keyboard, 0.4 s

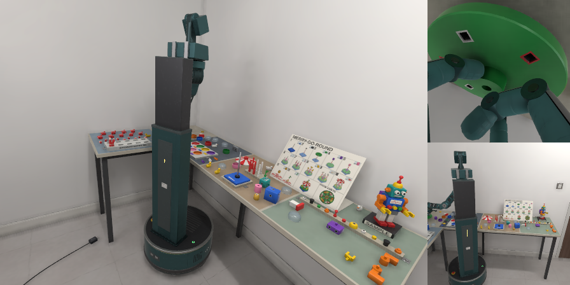R -314 540 1978, -16 88 44, -87 8 -48, 33, tips 0 -25 143, -19 -11 99, -24 14 153. Base. Camera 1391, 3 32 95, 100 -9 0

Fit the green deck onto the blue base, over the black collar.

> d56 r46 s38 e5 x15
